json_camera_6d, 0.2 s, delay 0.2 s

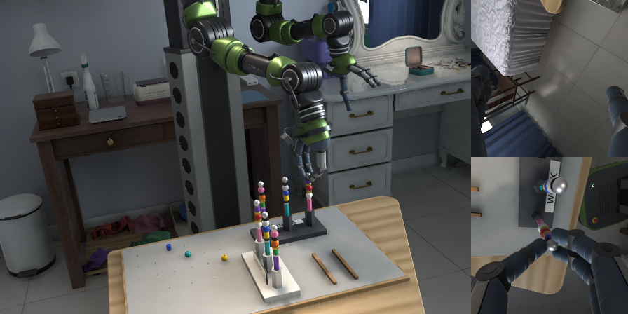R 180 41 1216, -2 84 55, -47 -49 73, 4, tips 0 -11 145, 12 10 147, -12 10 147. L 393 -194 1553, 45 86 -23, -34 40 85, 126, tips 0 75 145, 12 -74 147, -12 -74 147. Base. Camera 670, -9 -93 -37
{"right": {"position": [0.180, 0.041, 1.216], "rotation": [-0.883, 0.243, -0.402, -0.469, -0.492, 0.733], "gripper": 0.004, "thumb": [0.000, -0.011, 0.145], "index": [0.012, 0.010, 0.147], "middle": [-0.012, 0.010, 0.147]}, "left": {"position": [0.393, -0.194, 1.553], "rotation": [-0.827, 0.301, -0.474, -0.341, 0.402, 0.850], "gripper": 0.126, "thumb": [0.000, 0.075, 0.145], "index": [0.012, -0.074, 0.147], "middle": [-0.012, -0.074, 0.147]}, "base": [0.000, 0.000, 0.000]}

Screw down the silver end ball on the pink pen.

{"right": {"position": [0.178, 0.040, 1.217], "rotation": [-0.994, 0.059, 0.087, 0.038, -0.575, 0.818], "gripper": 0.000, "thumb": [0.000, -0.005, 0.143], "index": [0.012, 0.006, 0.145], "middle": [-0.012, 0.006, 0.145]}, "left": {"position": [0.393, -0.193, 1.553], "rotation": [-0.827, 0.301, -0.474, -0.342, 0.401, 0.850], "gripper": 0.126, "thumb": [0.000, 0.075, 0.145], "index": [0.012, -0.074, 0.147], "middle": [-0.012, -0.074, 0.147]}, "base": [0.000, 0.000, 0.000]}
